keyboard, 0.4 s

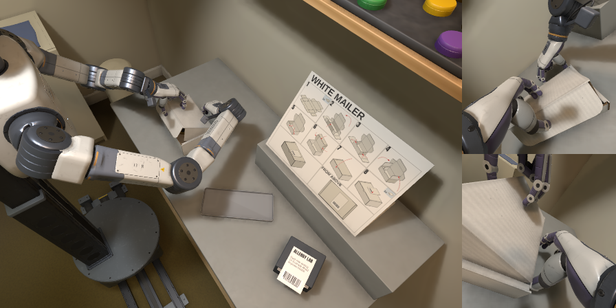R -86 944 815, -19 98 9, -46 -17 87, 82, tips 15 -2 125, 23 96 126, 6 95 126, -10 40 66, -21 39 60. L -220 857 803, 5 100 3, -85 6 -53, 57, tips 15 -9 125, 23 -81 125, 6 -81 125, -9 -40 66, -21 -39 59. Base. Camera 997, 0 82 57, 100 0 0

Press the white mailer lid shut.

R> x1 L> d4 f10 w2 i1 l2 x11 thumb 1 -1 0
